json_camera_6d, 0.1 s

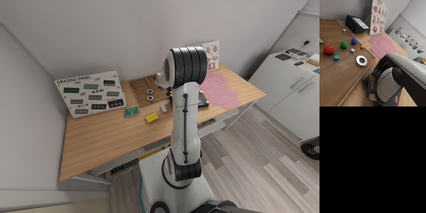R 113 -87 957, 0 63 78, 80 -47 37, 7, tips 25 46 153, 26 86 152, 9 62 98, -14 57 88, -30 57 79. Base. Camera 731, 0 -63 -78
{"arm": {"position": [0.113, -0.087, 0.957], "rotation": [-0.598, -0.623, 0.504, 0.802, -0.467, 0.374], "gripper": 0.007, "thumb": [0.025, 0.046, 0.153], "index": [0.026, 0.086, 0.152], "middle": [0.009, 0.062, 0.098], "ring": [-0.014, 0.057, 0.088], "little": [-0.030, 0.057, 0.079]}, "base": [0.000, 0.000, 0.000]}

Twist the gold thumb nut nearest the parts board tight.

{"arm": {"position": [0.140, -0.109, 0.940], "rotation": [-0.565, -0.643, 0.518, 0.825, -0.439, 0.355], "gripper": 0.024, "thumb": [0.024, 0.034, 0.155], "index": [0.024, 0.098, 0.157], "middle": [0.009, 0.062, 0.102], "ring": [-0.014, 0.057, 0.094], "little": [-0.030, 0.056, 0.082]}, "base": [0.000, 0.000, 0.000]}
